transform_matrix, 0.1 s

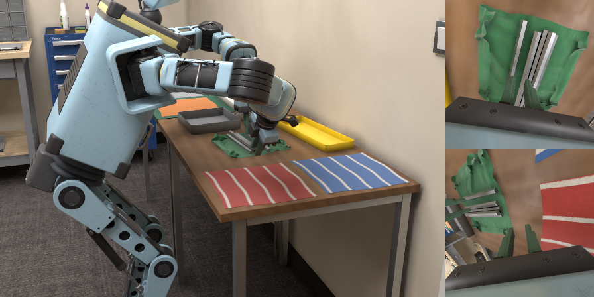R 405 -180 832, -5 53 -85, 7 -84 -53, 23. L 457 9 831, 0 -1 -100, -100 -9 0, 19. Base. Camera -146 -1612 1381, 28 90 -34, 95 -30 -1
right matrix: 0.996 0.075 -0.055 0.405 0.092 -0.843 0.530 -0.180 -0.006 -0.532 -0.846 0.832; gripper: 0.023
left matrix: 0.087 -0.996 0.001 0.457 -0.996 -0.087 -0.007 0.009 0.007 0.000 -1.000 0.831; gripper: 0.019
base: 0.000 0.000 0.000

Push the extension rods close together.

right matrix: 0.996 0.075 -0.054 0.405 0.092 -0.843 0.530 -0.179 -0.006 -0.533 -0.846 0.832
left matrix: 0.087 -0.996 0.002 0.471 -0.996 -0.087 -0.007 0.010 0.007 -0.002 -1.000 0.822
